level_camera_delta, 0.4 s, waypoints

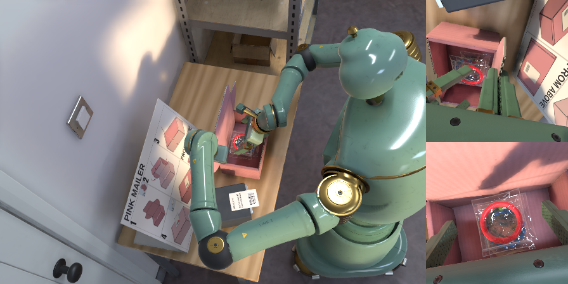R -57 1296 682, -52 84 14, 23 -2 97, 110. L -141 1222 571, 7 97 25, -96 0 27, 2. Base. Camera 2153, -11 88 45, 99 12 0

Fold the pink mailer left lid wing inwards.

R500483500 L500501500500500500498 B500500500
